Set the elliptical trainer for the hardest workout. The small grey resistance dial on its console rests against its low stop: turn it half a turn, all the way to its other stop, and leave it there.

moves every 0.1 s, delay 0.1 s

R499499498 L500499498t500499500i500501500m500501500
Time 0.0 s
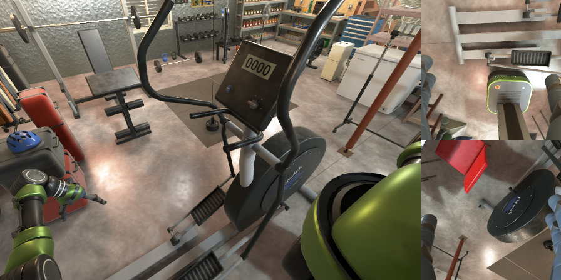C541 R683553351505600504401504515126t500425646i512574647m488574647e620566321 L368684352499600502590500544126t500575645i512426647m488426647e403624272

L506495501501500499500t500491500i500509500m500509500
L515490506501500498500t500488500i500512500m500512500
L528482513502500495500t500489500i500511500m500511500
L540475518503500494500t500489500i500511500m500511500
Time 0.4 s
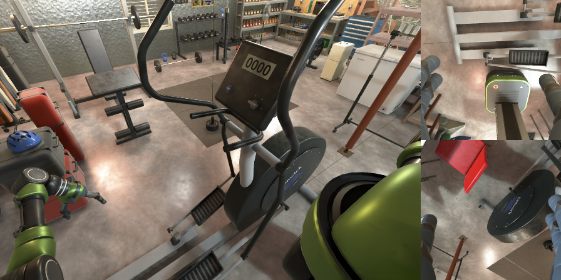C541 R683553351505600504401504515126t500425646i512574647m488574647e620566321 L371682353501600503590498544113t500566646i512436647m488436647e404624272

L548470520504500492500t500489500i500511500m500511500
L552468519504501492500t500489500i500511500m500511500
L553468518504501491500t500489500i500511500m500511500
L553468518505501492500t500489500i500511500m500511500
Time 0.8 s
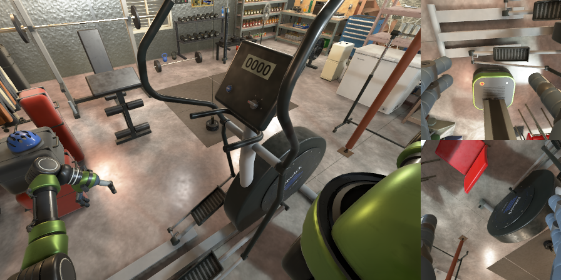C541 R683553351505600504401504515126t500425646i512574647m488574647e619566321 L387672361509599507590489543087t500553646i512448647m488448647e409626274

L552467518505501492500t500489500i500511500m500511500
L552467517505501492500t500489500i500511500m500511500
L552466517504500491500t500489500i500512500m500512500
L552467517505500491500t500488500i500512500m500512500
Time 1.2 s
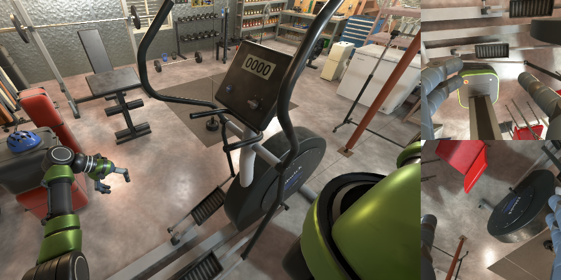C541 R683553351505600504401504515126t500425646i512574647m488574647e619566321 L406660368519597513588478541062t500540646i512461647m488461647e415628276

L552466516505500492500t500495499i500504499m500504499
L552466515505500492500t500484495i500512497m500512497
L552465515505500492500t500496499i500503499m500503499
L552465515505500492500t500487497i500511498m500511498
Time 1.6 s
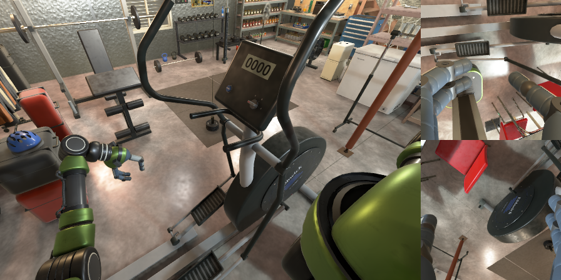C541 R683553351505600504401504515126t500425646i512574647m488574647e619566321 L425648374528594518586467540037t500526644i512473645m488473645e421627279

L552464514505500492500t500504502i500498501m500498501
L552465513505500492500
L552464513505500491500t500507502
L552465512505500491500i500498501m500498501
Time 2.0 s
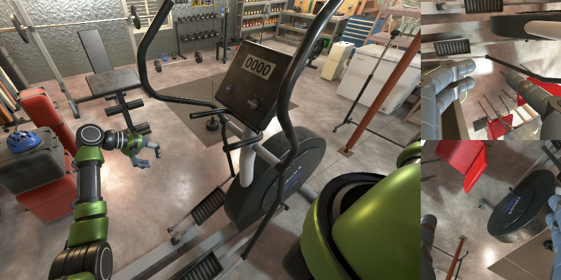C541 R683553351505600504401504515126t500425646i512574647m488574647e619566321 L444636380537590523582457538037t500527645i512473646m488473646e427626282

L552465512505499491500
L553465511505499492500
L553464512505499492500
L553464511505499491500
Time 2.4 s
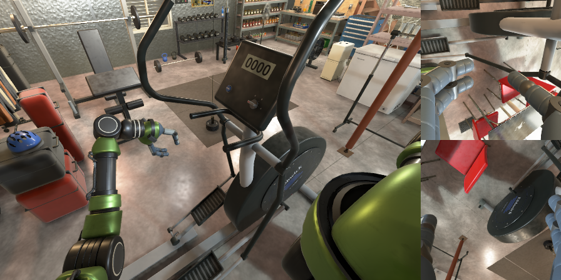C541 R683553351505600504401504515126t500425646i512574647m488574647e619566321 L463624386545585528577447536040t500529645i512472647m488472647e434624285

L552464511505499491500
L552464510505499491500
L552463510505498491500
L552464509505498491500
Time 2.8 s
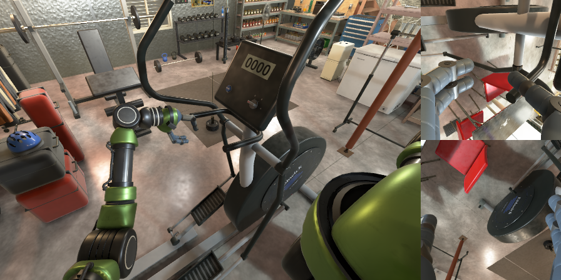C541 R682553351505600504401504515126t500425646i512574647m488574647e619566321 L482611390553578534571437533040t500529645i512472647m488472647e441620289

L552464509505498491500
L553465509505498491500
L554466510505497490500
L554467510504497490500
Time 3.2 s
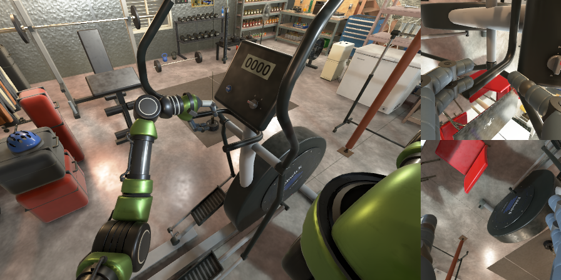C541 R682553351505600504401504515126t500425646i512574647m488574647e619566321 L501599395560570539562428531040t500529645i512472647m488472647e450616292

L553471511504496490500
L550475511503496490500
L543481510503495491500
L534486507502496493500
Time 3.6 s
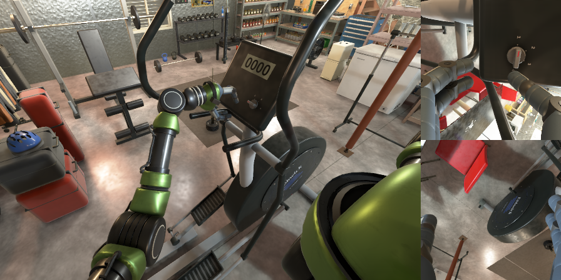C541 R682553351505600504401504515126t500425646i512574647m488574647e619566321 L519589400566560544552420531040t500529645i512472647m488472647e459611294

L523491504502497495500
hold
L503497499
hold
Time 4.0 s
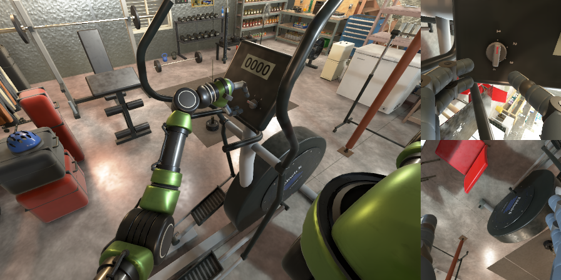C541 R682553351505600504401504515126t500425646i512574647m488574647e619566321 L527586402568556548546417531040t500529645i512472647m488472647e464608294

hold
hold
hold
hold
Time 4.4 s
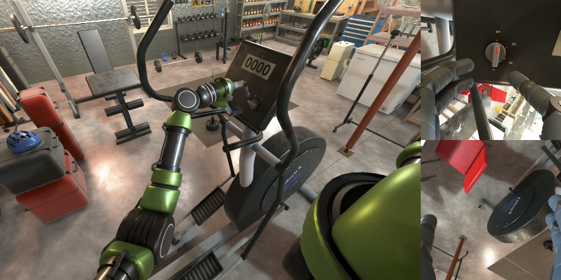C541 R682553351505600504401504515126t500425646i512574647m488574647e619566321 L527586402568556548546417531040t500529645i512472647m488472647e464608294

L499499496
L499498495
hold
L499498497
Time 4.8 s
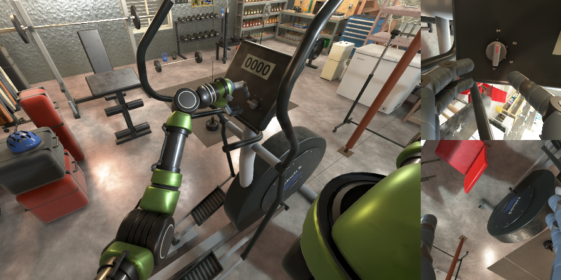C541 R682553351505600504401504515126t500425646i512574647m488574647e619566321 L527586402568556548546417531040t500529645i512472647m488472647e464609294

hold
hold
L502500501t500495500i500505500m500505500
L505502505
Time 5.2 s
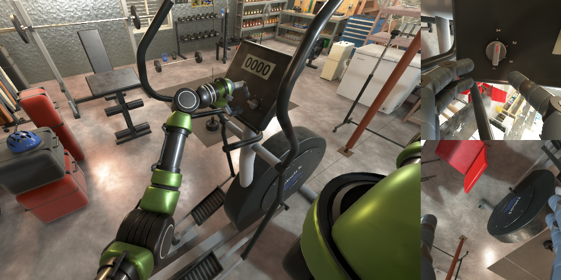C541 R682553351505600504401504515126t500425646i512574647m488574647e619566321 L527586402568556548546417531040t500529645i512472647m488472647e464609294

L509505509i500505500m500505500
L511507512t500497499i500503499m500503499
L512508512501499500500t500489497i500508498m500508498
L512507511t500497499i500503499m500503499
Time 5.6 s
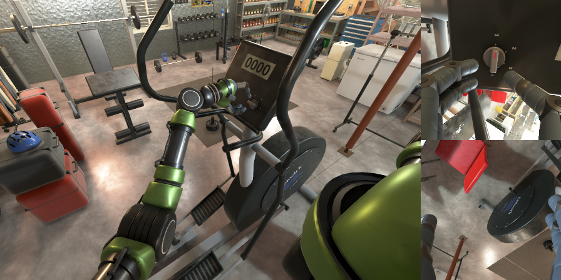C541 R682553351505600504401504515126t500425646i512574647m488574647e619566321 L530588406568556548546417531029t500523645i512478646m488478646e465605295

L512507508t500492498i500507499m500507499
L510505506t500505502i500497501m500497501
L507505503
L505503502
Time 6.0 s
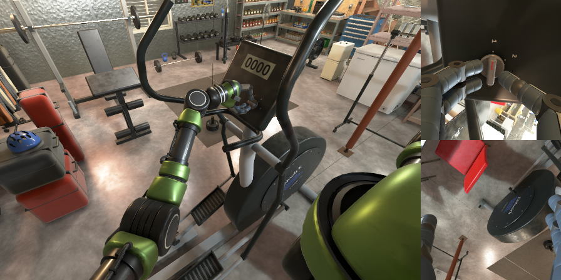C541 R682553351505600504401504515126t500425646i512574647m488574647e619566321 L535591410568555548546417531020t500519644i512482646m488482646e467601297

hold
hold
hold
Lt500496500i500503500m500503500
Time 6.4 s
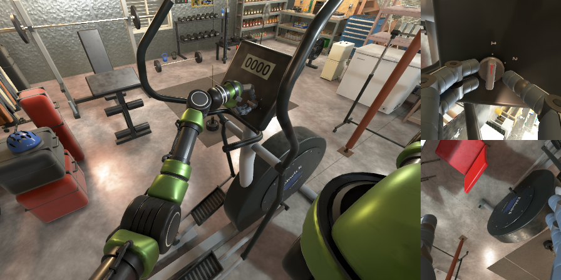C541 R682553351505600504401504515126t500425646i512574647m488574647e619566321 L536591411568555549546417531027t500523645i512479646m488479646e468599297

L500500497t500495500i500504500m500504500
L500500498t500495500
Lt500495500i500504500m500504500
Lt500495500i500504500m500504500
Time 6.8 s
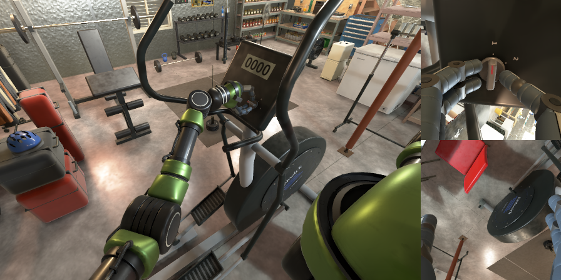C541 R682553351505600504401504515126t500425646i512574647m488574647e619566321 L536592411568555549546417531019t500518645i512482646m488482646e468600297

Lt500495500i500504500m500504500
Lt500495500i500504500m500504500
Lt500495500i500504500m500504500
Lt500501500i500504500m500504500
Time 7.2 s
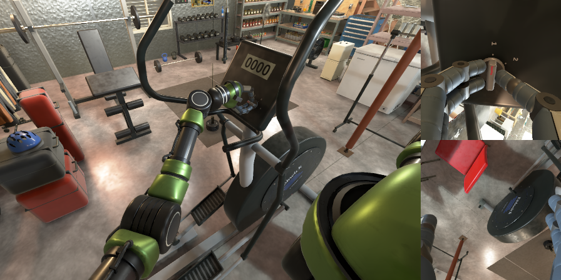C541 R682553351505600504401504515126t500425646i512574647m488574647e619566321 L536592411568555549546417531010t500513646i512486646m488486646e468599297

Li500504500m500504500
Lt500493497i500503499m500503499
Lt500480491i500511495m500511495
Lt500470483i500519490m500519490
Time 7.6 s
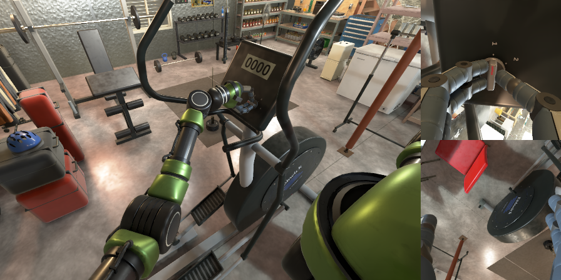C541 R682553351505600504401504515126t500425646i512574647m488574647e619566321 L536592411568555549546417531007t500513645i512489646m488489646e468599297

Lt500469480i500522488m500522488
Lt500470481
Lt500471482
hold
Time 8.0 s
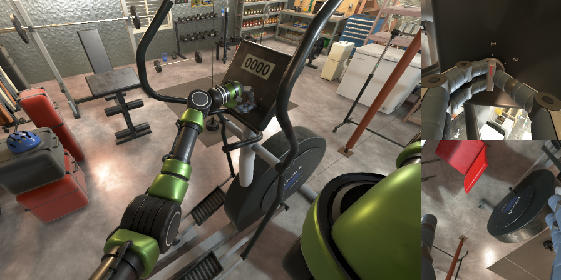C541 R682553351505600504401504515126t500425646i512574647m488574647e619566320 L536592411568555549546417531004t500510644i512489646m488490646e468599297

hold
L499499496505504504500
L499499496510508508500
L499499496518513515500
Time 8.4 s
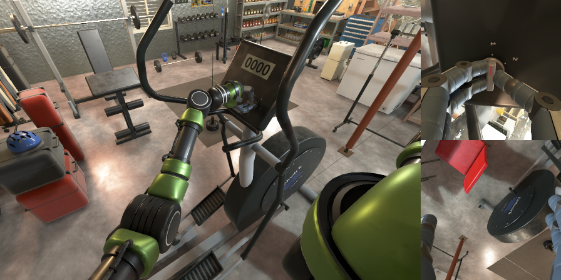C541 R682553351505600504401504515126t500425646i512574647m488574647e619566320 L536592411567556549549417527004t500510644i512489646m488490646e468599297

L499499496524517520500
L499499496528520523500i500524488
L499499496530521524500
L499500496530520524500
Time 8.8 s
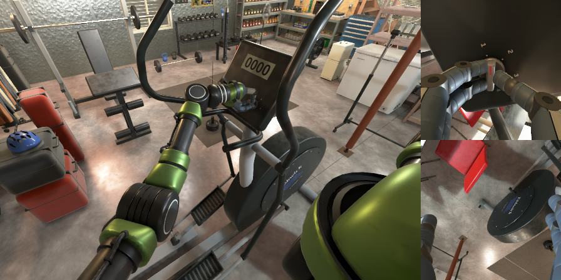C541 R682553351505600504401504515126t500425646i512574647m488574647e619566320 L536591411564557552569428494004t500510644i512489646m488490645e468592300

L498500496530519524500
L498500496531518524500
L498501496531518524500
L498501496531518524500
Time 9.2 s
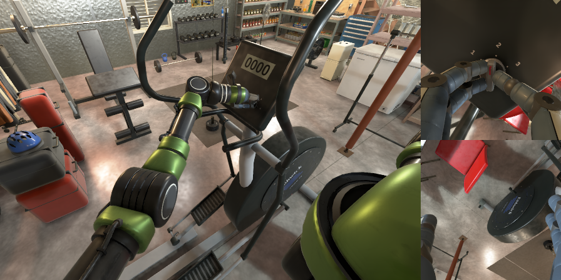C541 R682553351505600504401504515126t500425646i512574647m488574647e619566321 L536591411560555558580460455004t500509644i512489646m488490645e468582302

L497501497531517524500t500473484i500524487m500523489
R499499498 L497501497532517524500
L497501497532518523500
L496501498531518523500
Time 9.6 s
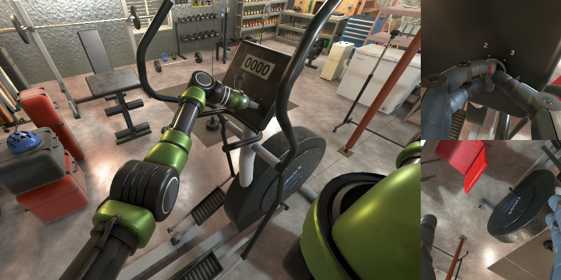C541 R682553351505600504401504515126t500425646i512574647m488574647e618566321 L537591411559548565573505431004t500509644i512488646m488489646e469577303

L496501498530518523500
L496500499530519523500
R498499499 L496500499530519523500
L496500499530519523500t500474485i500526486m500523487
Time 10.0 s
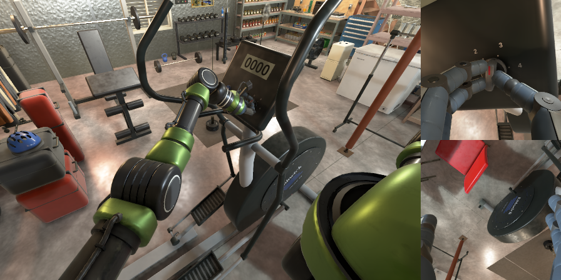C541 R682553351505600504401504515126t500425646i512574647m488574647e618566321 L536592411562540567548548427004t500509644i512488646m488489646e470575303

L496500500529520522500
L496499500529520522500
L496499500529521523500
L496498501529521523500
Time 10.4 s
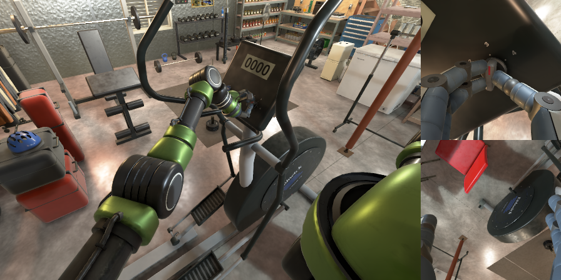C541 R682553351505600504401504515126t500425646i512574647m488574647e618566321 L536592410569535564514580442003t500509644i512488646m488489646e471573303

L496498501529521523500
L496498501527520521500
L496497501524518519500
L497497500519514515500
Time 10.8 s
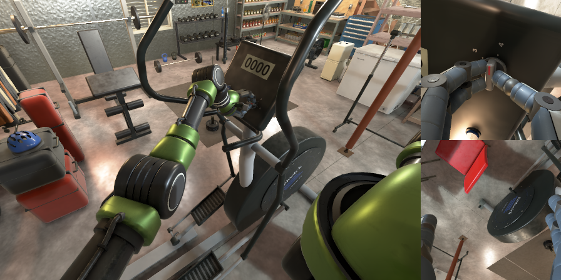C541 R682553351505600504401504515126t500425646i512574647m488574647e618566321 L536592411576534556478594472003t500509644i512488646m488489646e472572303

L497497500514509511500
L497497500509505506500
Lt500475486m500523487
hold
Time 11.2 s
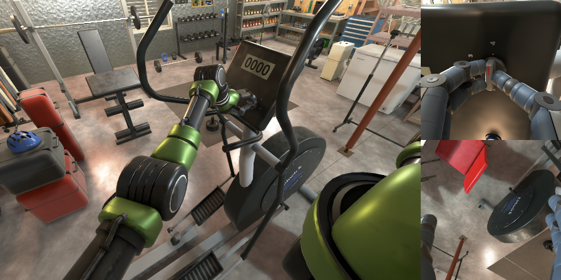C541 R682553351505600504401504515126t500425646i512574647m488574647e618566321 L536592410578536551464593489004t500509644i512487646m488490646e473573302

hold
Lt500480490i500521489m500518491
Lt500493497i500508497m500506497
Lt500501500i500499500m500499500
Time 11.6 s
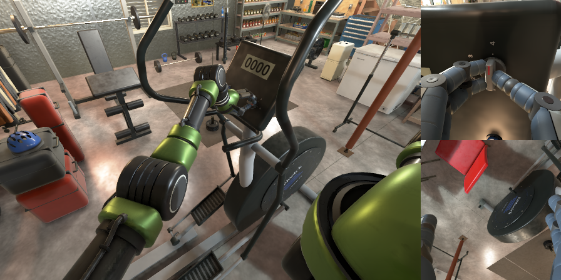C541 R682553351505600504401504515126t500425646i512574647m488574647e618566321 L536592411578536551464593490004t500509644i512487646m488489646e473573302

Lt500502500i500498500m500498500
hold
hold
L499497497t500504500i500497500m500496500
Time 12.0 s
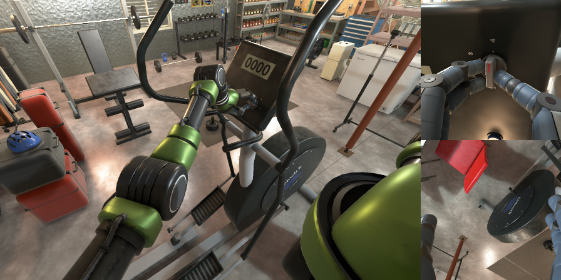C541 R682553351505600504401504515126t500425646i512574647m488574647e619566321 L536592411578536552464593490009t500512644i512485646m488487646e473573302

L497495494t500515500i500488500m500487500
L493493491t500523500i500485500m500483500
L484488486t500517501m500486501
R499499498 L477483482t500507501
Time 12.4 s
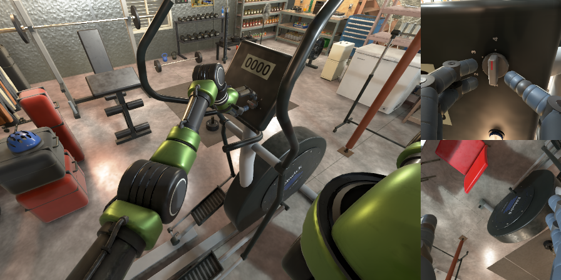C541 R682553351505600504401504515126t500425646i512574647m488574647e619566320 L534591410577536552464593490037t500529645i512474647m488475646e473575302

L469478477
L465475475
L466475476
L471478479
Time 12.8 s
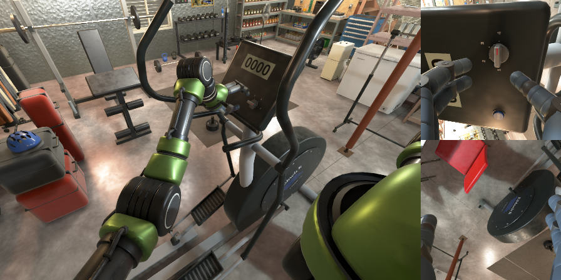C541 R682553351505600504401504515126t500425646i512574647m488574647e619566320 L524583403577535553464593491045t500532645i512470646m488470647e469587301

L481485486
hold
hold
L500499498
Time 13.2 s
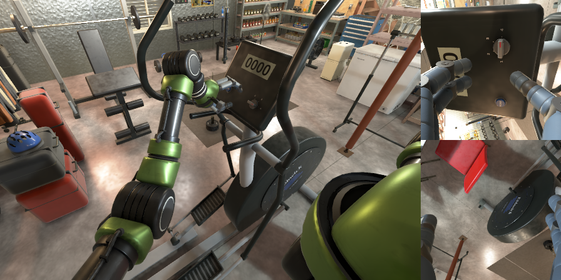C541 R682553351505600504401504515126t500425646i512574647m488574647e619566321 L518579399578535552464593491045t500532645i512470646m488470647e466591301

hold
hold
hold
hold
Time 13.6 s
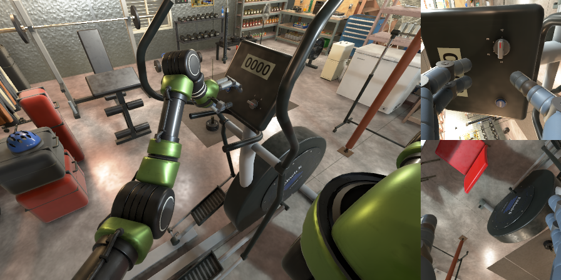C541 R682553351505600504401504515126t500425646i512574647m488574647e619566320 L518579399578535552464593491045t500532645i512470646m488470647e465591301

hold
hold
hold
hold
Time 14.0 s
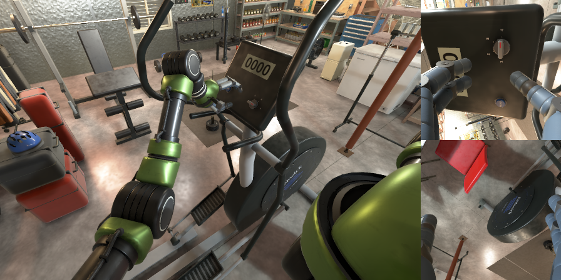C541 R682553351505600504401504515126t500425646i512574647m488574647e619566321 L518579399578535552464593491045t500532645i512470646m488470647e465591301

hold
hold
hold
hold
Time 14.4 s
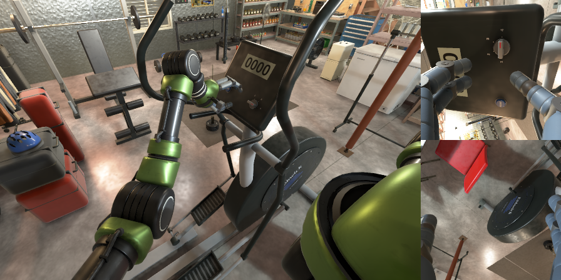C541 R682553351505600504401504515126t500425646i512574647m488574647e619566320 L518579399578535552464593491045t500532645i512470646m488470647e465591301

hold
hold
hold
hold
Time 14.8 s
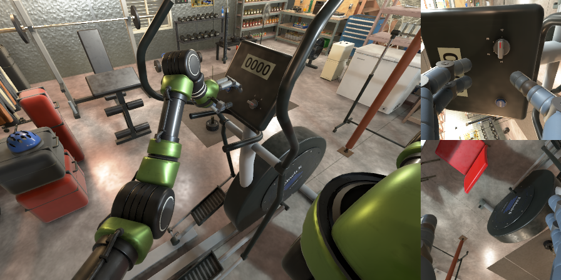C541 R682553351505600504401504515126t500425646i512574647m488574647e619566321 L518579399578535552464593491045t500532645i512470646m488470647e465591301

done
